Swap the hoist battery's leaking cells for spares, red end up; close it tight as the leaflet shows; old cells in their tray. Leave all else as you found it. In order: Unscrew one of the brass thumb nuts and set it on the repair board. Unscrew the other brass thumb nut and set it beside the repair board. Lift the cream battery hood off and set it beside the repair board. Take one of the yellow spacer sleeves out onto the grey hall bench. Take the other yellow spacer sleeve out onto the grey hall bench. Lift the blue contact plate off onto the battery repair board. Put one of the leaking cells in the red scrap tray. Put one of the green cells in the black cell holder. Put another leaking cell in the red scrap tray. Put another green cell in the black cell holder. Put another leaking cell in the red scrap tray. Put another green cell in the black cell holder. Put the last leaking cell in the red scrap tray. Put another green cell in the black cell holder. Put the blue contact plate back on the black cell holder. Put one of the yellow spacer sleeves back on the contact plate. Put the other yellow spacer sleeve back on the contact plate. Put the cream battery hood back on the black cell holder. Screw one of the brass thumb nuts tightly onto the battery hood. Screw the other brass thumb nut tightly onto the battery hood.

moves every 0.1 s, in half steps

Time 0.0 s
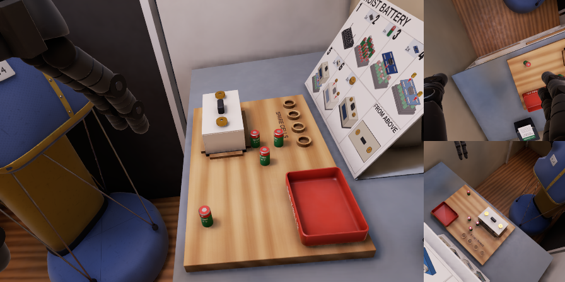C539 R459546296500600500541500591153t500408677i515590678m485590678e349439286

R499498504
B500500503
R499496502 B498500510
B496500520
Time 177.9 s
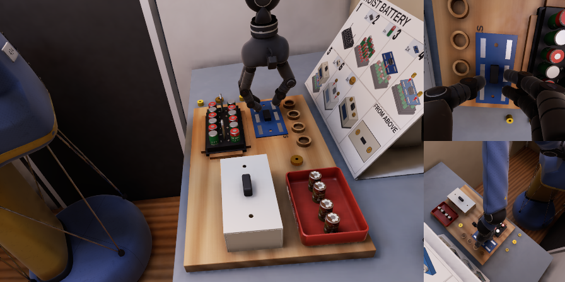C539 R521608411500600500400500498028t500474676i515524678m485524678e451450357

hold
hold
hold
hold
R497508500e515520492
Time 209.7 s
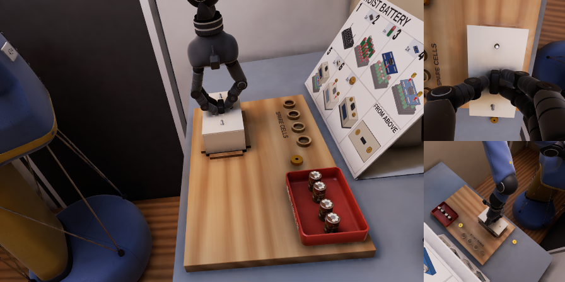C539 R491598401500600500400500499016t500480677i515519678m485519678e439461318

hold
Rt500496500
hold
R496494502
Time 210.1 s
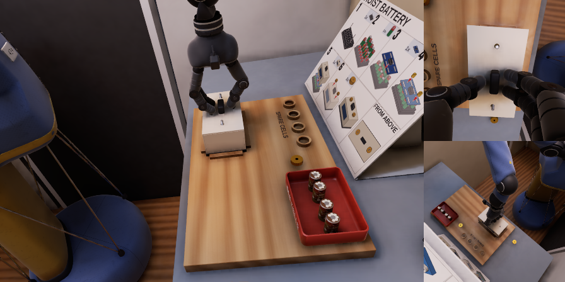C539 R491598401500600500400500499028t500474677i515524678m485524678e439461318

R496480502
R501464498498498499500
R520458483498494499500
R540462466500488500500
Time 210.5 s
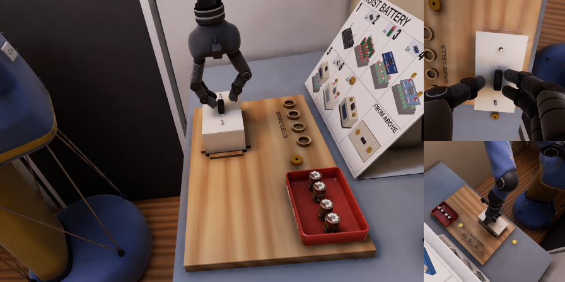C539 R494592399500600500400500495028t500474677i515524678m485524678e436459318

R560484446500480500500
R575506435500476500500
R580524432498476499500
R576532434498478499500
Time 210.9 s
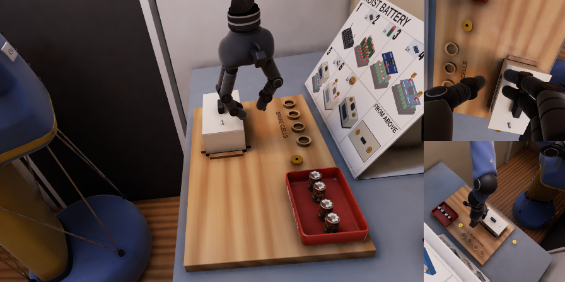C539 R510594384499600500402499478028t500474677i515524678m485524678e436461316

R575540435498476499500
R572544438500476497500
R567544441498480496500
R559540448498482496500
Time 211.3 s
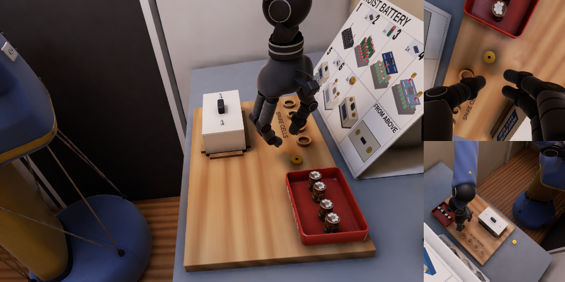C539 R526604371499600500407499462028t500474677i515524678m485524678e442466317

R543528463498486499500
R527518475498490499500
R512506489
hold
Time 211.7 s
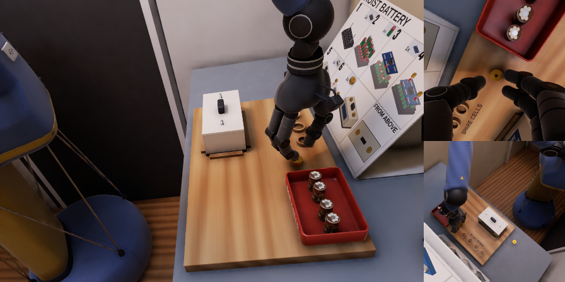C539 R532608366499600500410499457028t500474677i515524678m485524678e445468319

hold
hold
R497510500
R497524500501500498500
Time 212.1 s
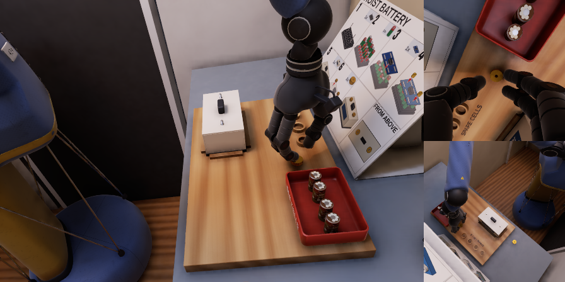C539 R531610366500600499410499457028t500474677i515524678m485524678e446469319

R497528500
R497526500
R496522502
R497518500
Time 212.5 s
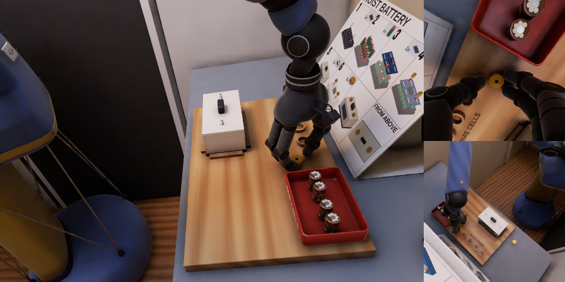C539 R531616366500600500410500457028t500474677i515524678m485524678e448472318

R497508500
hold
Rt500505500i500495500m500495500
hold
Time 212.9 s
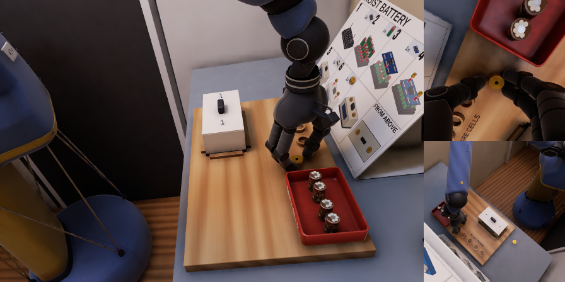C539 R531617366500600500410500457025t500476677i515523678m485523678e448473318

Rt500506500
Rt500505500i500495500m500495500
Rt500504499i500498500m500498500
Rt500506498i500496499m500496499
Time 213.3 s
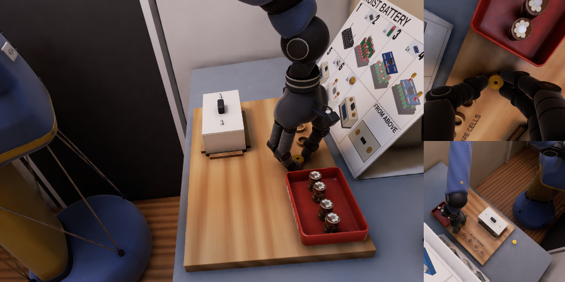C539 R532617366501600500410501457018t500479677i515519678m485519678e448473318

Rt500509497i500495498m500495498
Rt500508497i500495498
Rt500508497i500494498m500494498
hold
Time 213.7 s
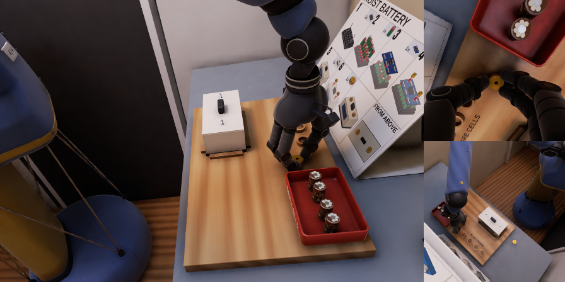C539 R531617366500600500410500457016t500481676i515519678m485518678e448473318

hold
R493474502500496500500
R485450505500484500500
R464440514498452499500
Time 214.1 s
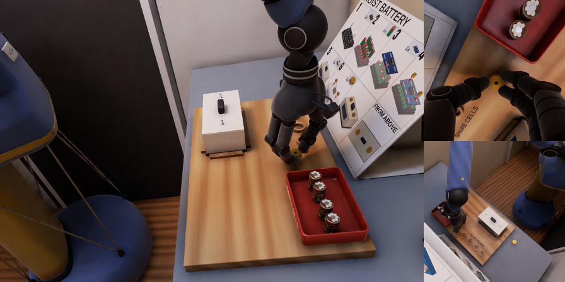C539 R529611367501600500415501448015t500481676i515518678m485518678e445470317

R441444523497418500500
R430446529499400502500
R426446531499394502500
R424450529499392502500
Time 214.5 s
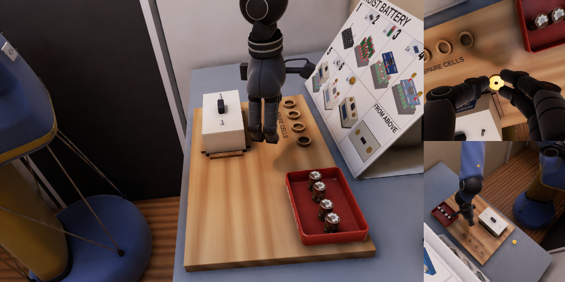C539 R514600373501600499474500403015t500481676i515518678m485518678e435455321

R424454529499392502500
R423464531499390502500
R423472531500390503500e459464507
R428476528500396503500e474514456
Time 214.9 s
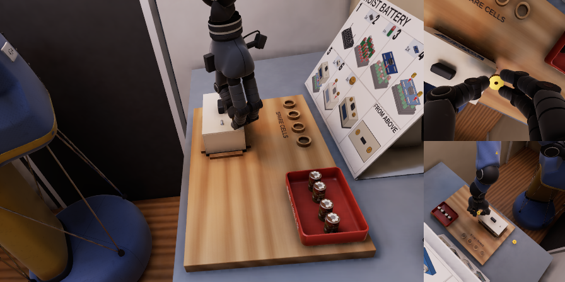C539 R498593379501600499554499416015t500481676i515518678m485518678e424443325

R437480524502408501500e483532440
R452486516502430501500e488514471
R467490514499454502500e493496499
R482492511499478502500e500498503
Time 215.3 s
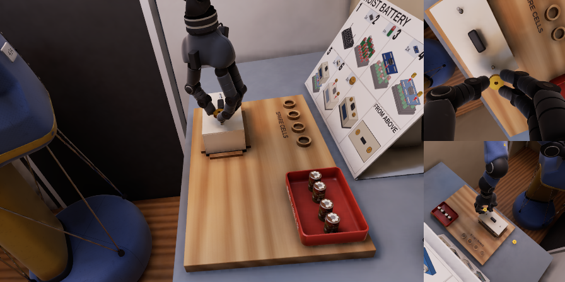C539 R489590383501600500586499449015t500481676i515518678m485518678e419445318

hold
hold
hold
R497496500500500500500
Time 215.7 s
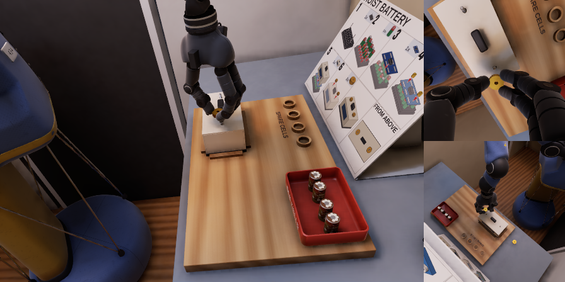C539 R489590383500600500586500450015t500481676i515518678m485518678e419445318

hold
R498500506
R499510513
R501516517499500502500
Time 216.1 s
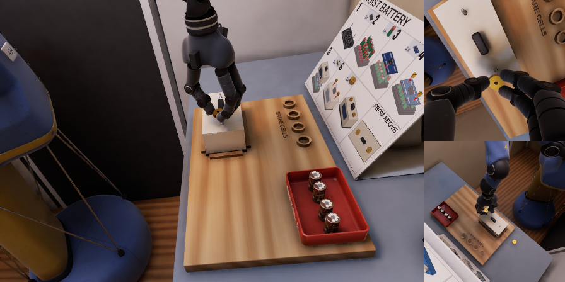C539 R489592385500600500587500450015t500481676i515518678m485518678e421445319

R503516518
R501514514
R498514506
R497514503501498498500
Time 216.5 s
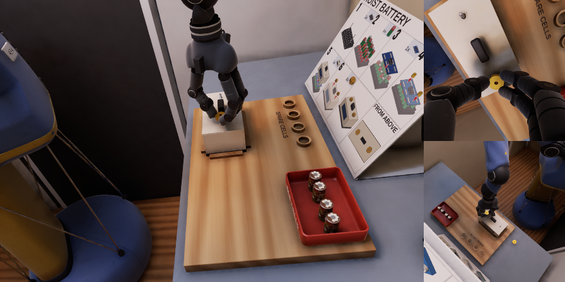C539 R490596387499600499587500450015t500481676i515518678m485518678e425447322

R497514500
R497510500
hold
hold
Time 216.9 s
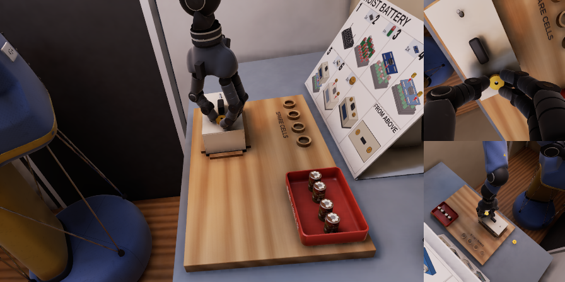C539 R490598387500600500587500451015t500481676i515518678m485518678e427448321

hold
R497498503500526500500
R497498503500552500500
R497498503500574500500
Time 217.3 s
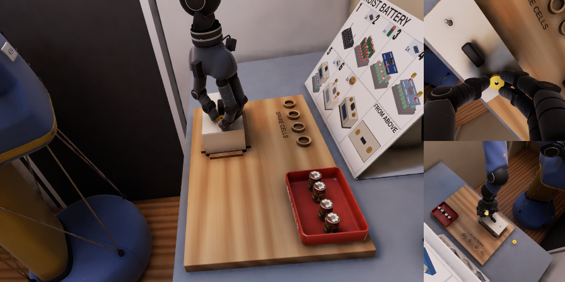C539 R490598387500600500571500430015t500481676i515518678m485518678e427449320

R499498504501590498500
R500498503501596498500
R499496502500598500500
R499498502500598500500
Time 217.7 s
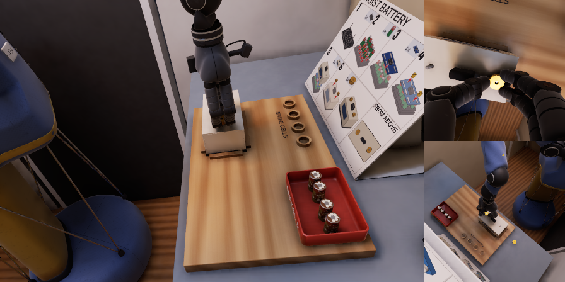C539 R491598387500600500507500400014t500482676i515518678m485518678e429454316

R500498500500598500500
R500496500500598500500
R500498500501596498500
R498498499501598498500
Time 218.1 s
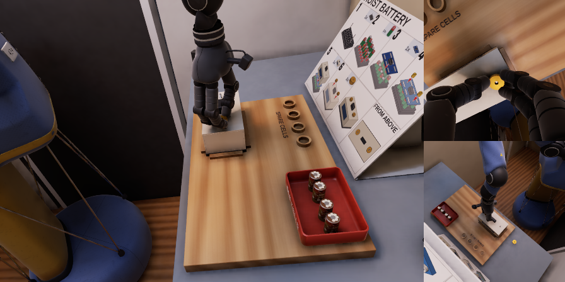C539 R491598387500600500438500422014t500481676i515518678m485518678e430459312

R498496499500598500500
R498498499500596500500
R498498499500598500500
R497496497500598500500
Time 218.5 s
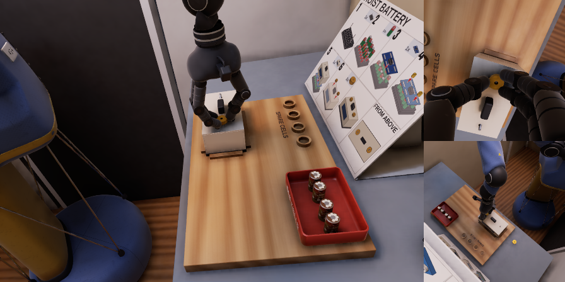C539 R492598387500600500401500484014t500481676i515518677m485518677e431464308

R497496497500596500500
R497498497500596500500
R497498497500598500500
R496496499500598500500
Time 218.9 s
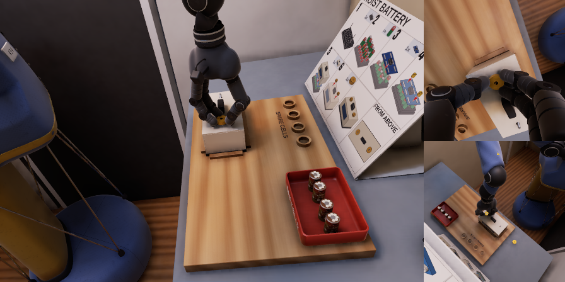C539 R491598386500600500412500547014t500481676i515518677m485518678e432469305

R494496498500596500500
R494498498500592500500
R493496499500592500500
R494498500500594500500
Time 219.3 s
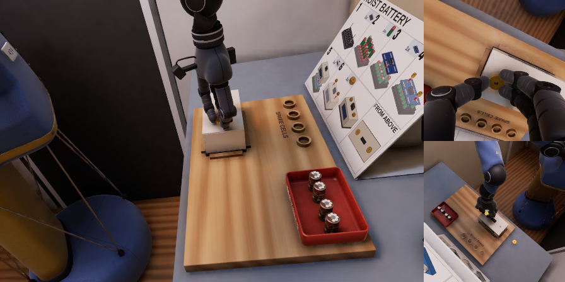C539 R491598386500600500472500596015t500481676i515518677m485518678e432473302

R494498500500594500500
R494498500500594500500
R493498502500592500500t500506498m500493497
R493496502500594500500
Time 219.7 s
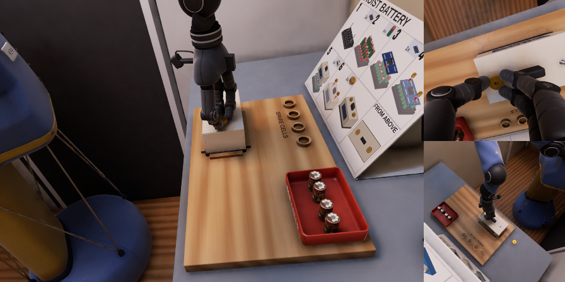C539 R490598386500600500542500591014t500481676i515517677m485518678e433477300

R495498503500594500500
R495498503499592502500
R495496503500592500500
R496496505500594500500t500505499m500494498
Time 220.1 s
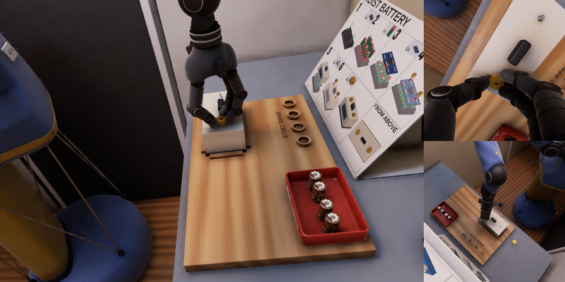C539 R490599386500600500591500542014t500481676i515518677m485518677e434479299

R496496505500584500500t500502499i500498499m500497499e498484509
R496498505500568500500t500499500i500501500m500501500e494470516
R496496502500542500500t500498500i500502500m500502500
R497496500500516500500t500497500i500503500m500503500
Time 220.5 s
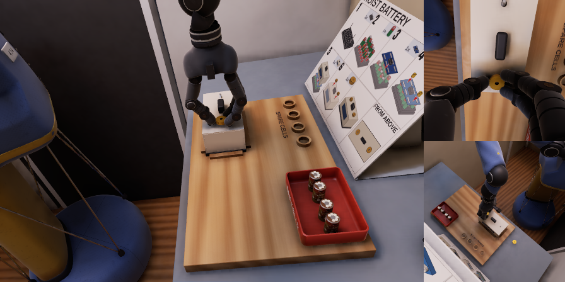C539 R490598387499600499600501501018t500480676i515519677m485521678e434475301

Rt500496500i500504500m500503500
Rt500495500i500506500m500505500
Rt500496500i500506500m500503500
R497496500500484500500t500497500i500503500m500502500
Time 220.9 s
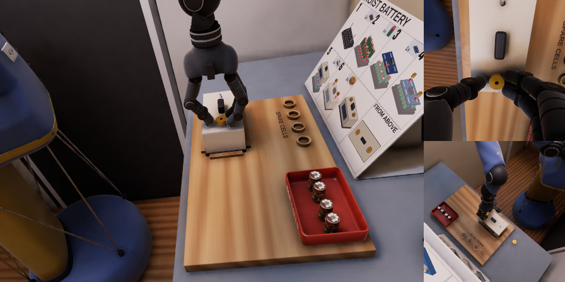C539 R490598387499600499600501502028t500474676i515525677m485525678e434475301

R500496500500460500500
R500494500500438500500
R498492499500420500500
R498490499500410500500
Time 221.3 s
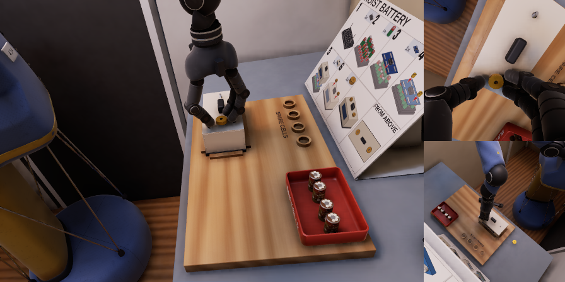C539 R490598386499600500586501551030t500473676i515526677m485525678e433473302

R498490499500406500500
R500492500500406500500
R499492502500408500500
R499494502498408499500i500501501
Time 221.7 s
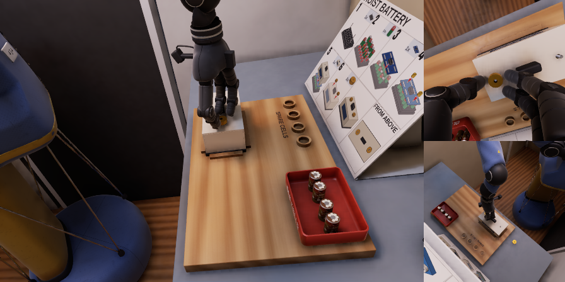C539 R490596386500600500532500595029t500473676i515525677m485525678e431470304

R500496500498406499500e496482510
R500498500500408500500
R499496502500408500500
R499496502500404500500
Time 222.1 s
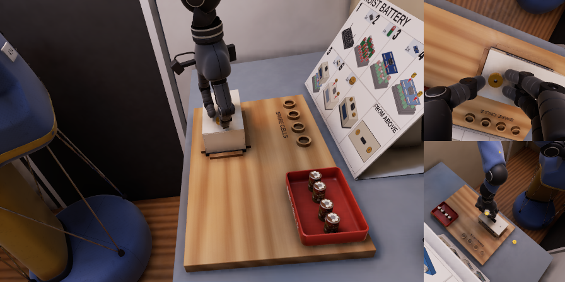C539 R491597386500600500462500593030t500473676i515526678m485525678e430465306

R499496502500404500500
R499496502500404500500e497480516
R500496503498404499500
R497498503498404499500
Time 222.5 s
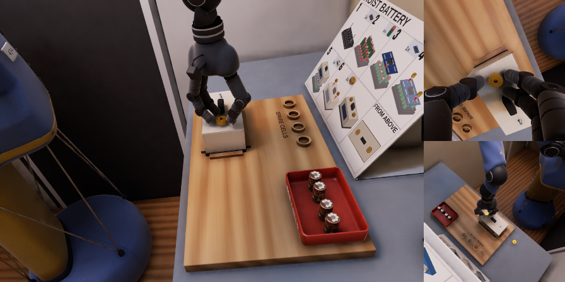C539 R491596386500600499410500544030t500473676i515526678m485525678e429460310

R497498503500404500500
R499496502500402500500
R497496503500402500500
R495496503500404500500
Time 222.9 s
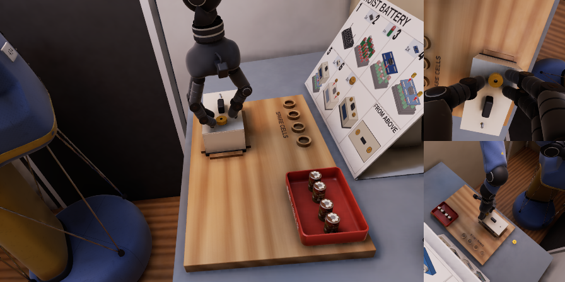C539 R491596387500600499404500471030t500473676i515526678m485525678e429456314

R496496505500404500500
R496496502500404500500e496480520
R496498502500404500500
R496498502500402500500
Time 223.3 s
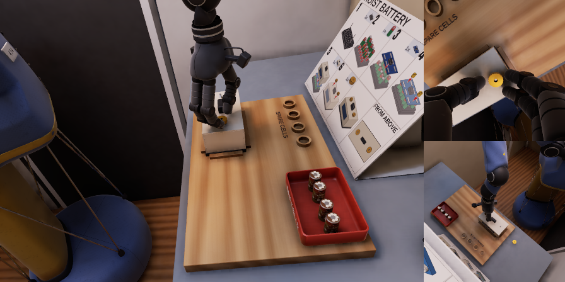C539 R491596387500600499448499415030t500473676i515526678m485525678e427451318

R496496502500404500500
R494498500500402500500
R494498500500404500500
R496500502500404500500t500501501i500497500m500499501
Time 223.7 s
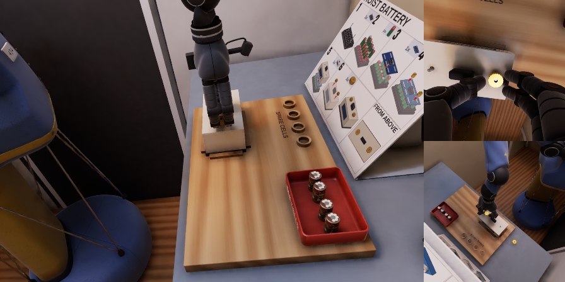C539 R491597387500600499519500402029t500474676i515526678m485525678e426447322

R496502502500402500500t500504501i500494500m500496501e500484521
R496504499500404500500t500504500
R496502499500410500500t500506500i500494500m500494500e504504498
R496504499500426500500t500503499i500498499m500498499e508524475
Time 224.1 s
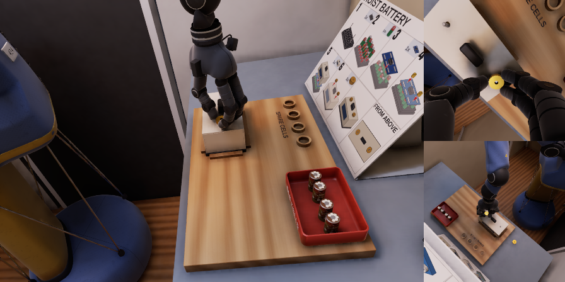C539 R490598387500600499577500437019t500479677i515520678m485520679e426444326

R496504499500460500500t500505498i500496498m500496498
R497500500500510500500t500507497i500495498m500494498
R497496503500554500500t500507497i500495498
R499496504501580498500t500505498i500497499m500497499
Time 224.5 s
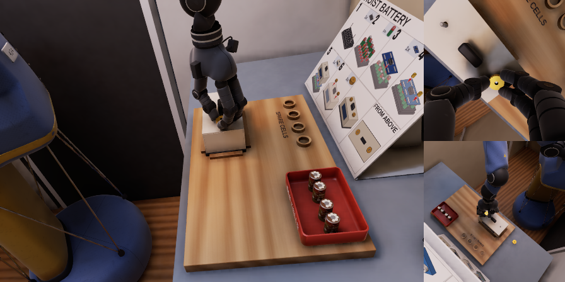C539 R490599387500600500566500425014t500481676i515518677m485518678e427447323

R500496503501592498500t500505498i500496499m500496499
R499496502500598500500t500506498i500495499m500495498
R500496503500598500500t500507497i500494498m500494498
R500496503500596500500
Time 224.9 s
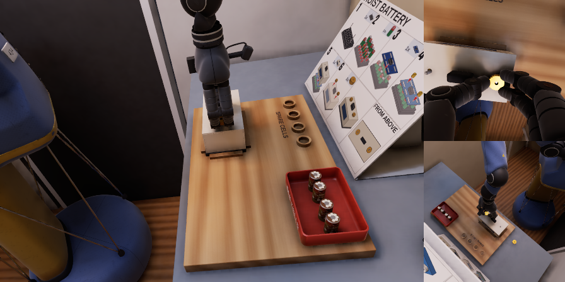C539 R491599387500600500499500400014t500482675i515518677m485518677e428452318

R500496500500596500500
R500496500500596500500
R500496500500598500500t500507498
R500496500500598500500
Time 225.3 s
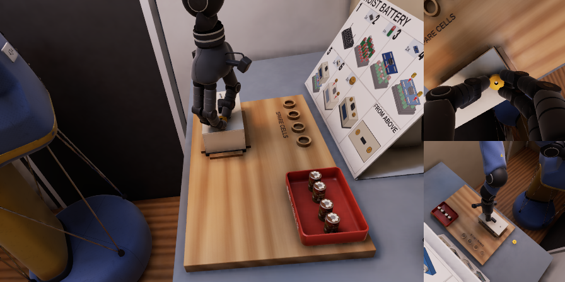C539 R491599387499600500432499427014t500481676i515518677m485517677e430457314

R498496499498596499500
R498496499498598499500
R498496499501598498500
R497496497501598498500
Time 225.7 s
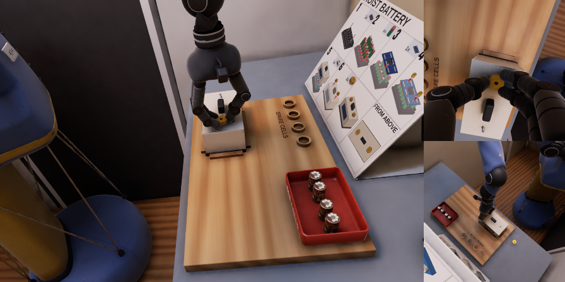C539 R491599387500600500400500492014t500481676i515518677m485517677e431462310

R497496497500598500500
R496496499500596500500
R496496499500596500500
R496496499500598500500
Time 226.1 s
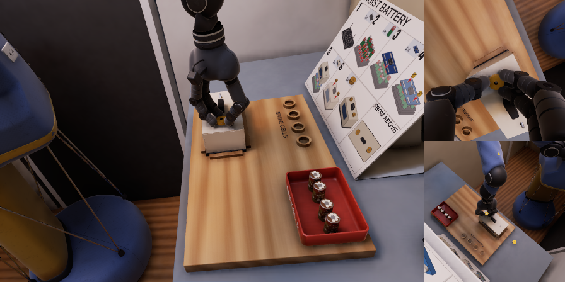C539 R491599386500600500421500561014t500481676i515518677m485517677e431467306

R496496499500598500500e505518488
R496496499500594500500
R496498502500592500500e504506498
R496500502500588500500i500497500e503498503
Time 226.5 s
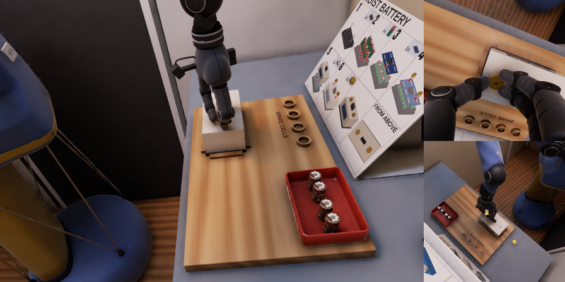C539 R491599386500600501479499598013t500481676i515517677m485517677e431470304

R494500500497590500500t500508497i500496499m500493497
R494498500497592500500
R496498502500592500500
R496498502500594500500i500498499
